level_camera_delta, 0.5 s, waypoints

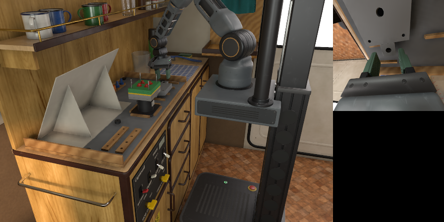R -28 464 1393, 11 99 -4, -94 12 31, 47. Base. Camera 1341, -1 44 90, 100 2 0

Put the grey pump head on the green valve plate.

R504542498500500500500 B500500500
